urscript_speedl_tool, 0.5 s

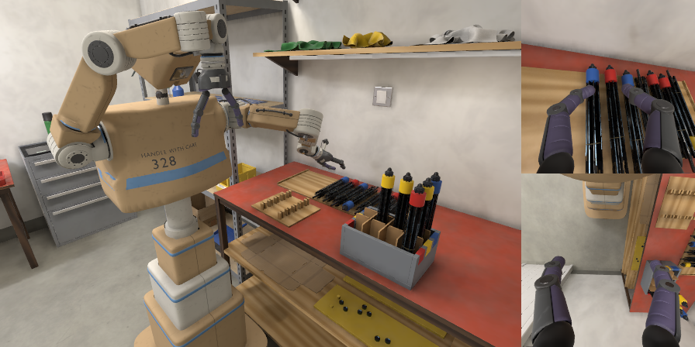R -120 179 770, 0 100 0, 74 0 67, 126, tips 0 -74 146, 0 74 147. L 354 525 1298, 73 61 31, 59 -35 -73, 40, tips 0 29 146, 0 -28 146. Base. Camera 1447, -1 39 92, 100 4 0

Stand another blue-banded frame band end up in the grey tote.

speedl(in_tool([0.000, 0.000, 0.000, 0.00, 0.00, 0.00]), a=5) # right
rq_move(0) # right
set_thumb([0.000, 0.000, 0.000]) # right
set_index([0.000, 0.000, 0.000]) # right
speedl(in_tool([0.036, -0.074, 0.103, 0.05, -0.10, -0.07]), a=5) # left
rq_move(174) # left
set_thumb([0.000, 0.000, 0.000]) # left
set_index([0.000, 0.000, 0.000]) # left
set_base([0.000, 0.000, 0.000])
